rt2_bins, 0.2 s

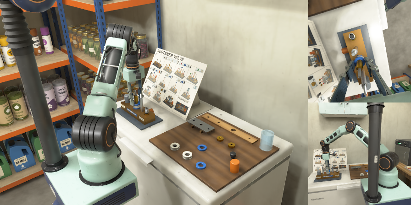R 447 447 98, -1 0 -100, -100 0 1, 38. Base. Camera -235 -722 784, 50 73 -46, 81 -59 -7

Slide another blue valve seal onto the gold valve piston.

0 128 128 127 128 128 128 156 128 128 128
